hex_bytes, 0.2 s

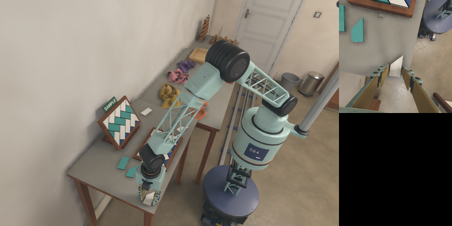R -2 1052 557, 0 100 0, 95 0 -31, 52. Base. Camera 1084, 6 65 76, 100 -10 0

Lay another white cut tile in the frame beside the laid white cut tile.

7FB808807800800800B41800800800
